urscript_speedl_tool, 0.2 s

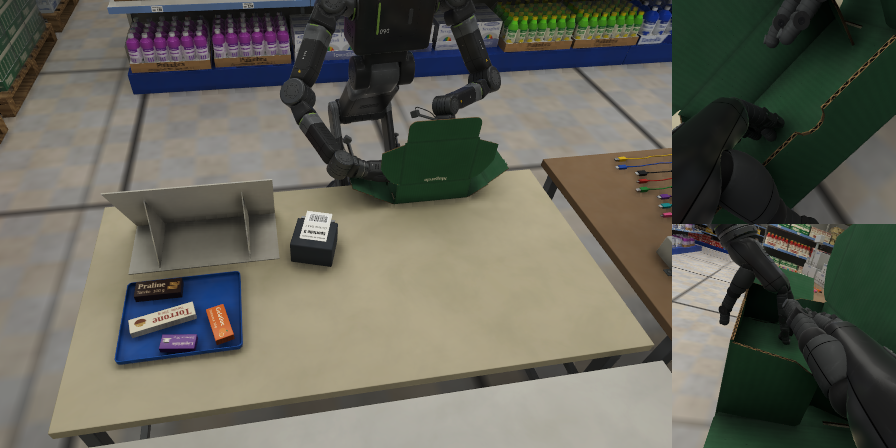R 217 1039 1267, 47 81 35, 88 -45 -13, 28, tips 55 104 74, 26 141 100, 5 154 101, -18 147 96, -40 126 80. L 369 1048 1320, 0 100 -4, 6 4 100, 93, tips 16 8 123, 21 -104 125, 5 -96 126, -12 -107 122, -28 -105 102. Base. Camera 1843, 2 71 71, 100 -2 0

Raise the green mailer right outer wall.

speedl(in_tool([-0.042, 0.002, 0.029, 0.03, -0.51, -0.30]), a=5) # right
rq_move(181) # right
set_thumb([0.000, 0.000, 0.000]) # right
set_index([0.000, 0.000, 0.000]) # right
set_middle([0.000, 0.000, 0.000]) # right
set_ring([0.000, 0.000, 0.000]) # right
set_little([-0.003, -0.011, 0.015]) # right
speedl(in_tool([-0.002, -0.001, 0.002, 0.00, 0.00, 0.00]), a=5) # left
rq_move(9) # left
set_thumb([0.000, 0.000, 0.000]) # left
set_index([0.000, 0.000, 0.000]) # left
set_middle([-0.005, -0.011, 0.002]) # left
set_ring([0.000, 0.000, 0.000]) # left
set_little([0.000, 0.000, 0.000]) # left
set_base([0.000, 0.000, 0.00])
